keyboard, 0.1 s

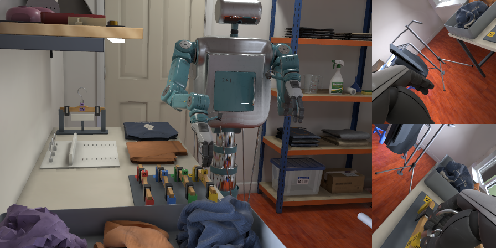R 84 426 1362, 0 100 -2, 15 -2 -99, 9, tips 16 35 124, 23 60 125, 7 58 125. L 414 282 1529, 0 100 0, -13 0 99, 96, tips 15 12 123, 21 -106 124, 4 -106 125. Base. Camera 548, 1 21 98, 100 -4 0

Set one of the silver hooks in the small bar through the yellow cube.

R> a1 i1 e1 x9
